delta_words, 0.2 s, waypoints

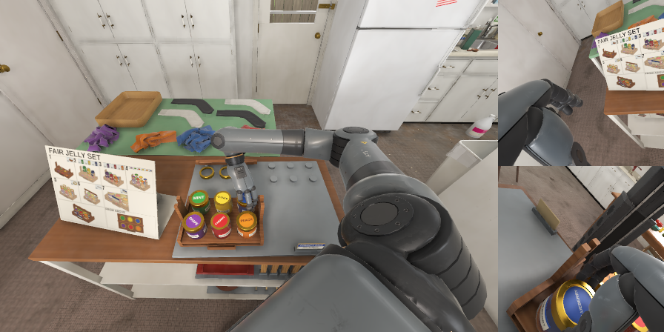R -8 573 400, 0 100 -1, 36 -1 -93, 67, tips 17 5 123, 27 88 125, 6 89 124, -13 40 67. L -554 249 -20, 0 100 0, 57 0 -82, 96, tips 17 13 122, 29 -106 123, 6 -107 125, -18 -107 121. Base. Head -35 46. Camera 693, 0 72 69, 100 0 0

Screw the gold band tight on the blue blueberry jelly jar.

R down 2 cw 7 close 20t501524498i499488500m500489499r500500498 L right 1 B500500500 E500500
